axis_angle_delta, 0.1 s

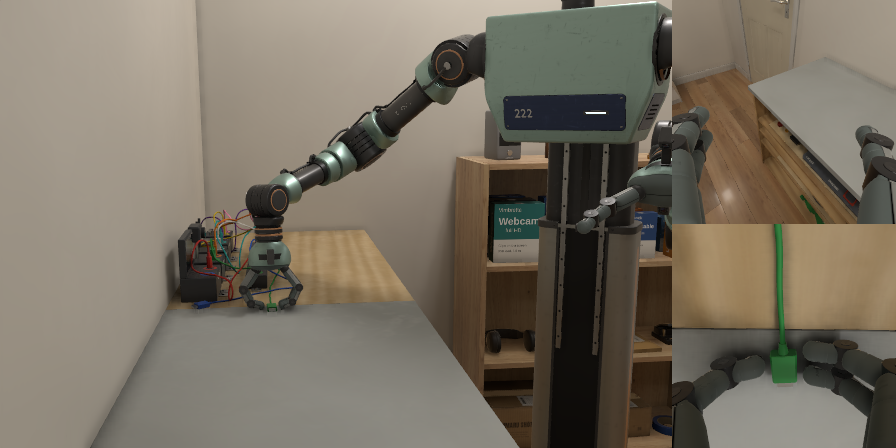R 376 -525 800, 7 8 -99, -70 72 0, 30, tips 0 -24 130, 12 23 130, -12 23 131. L 531 235 1071, 91 0 -41, 0 -100 0, 126, tips 0 75 145, 12 -74 147, -12 -74 147. Base. Camera 1437 398 1228, -80 -57 -17, -58 82 -1

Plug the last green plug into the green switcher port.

right position: 0.0 0.0 -0.1; gripper: 2.3; thumb: 0.0 0.6 0.0; index: 0.0 -0.4 0.1; middle: 0.0 -0.5 0.0
left position: 0.0 0.0 0.0
base: 0.0 0.0 0.0
